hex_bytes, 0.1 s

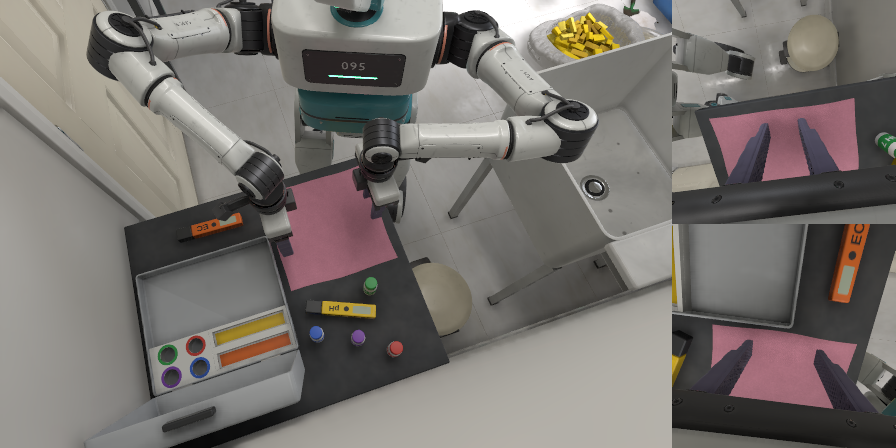R -136 868 322, 0 100 0, -29 0 96, 92. L 65 869 385, 0 100 0, 30 0 -95, 42. Base. Camera 921, -2 93 36, 100 2 0

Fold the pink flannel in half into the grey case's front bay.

8078018928008008009037FA8068947FF80280DABE800800800
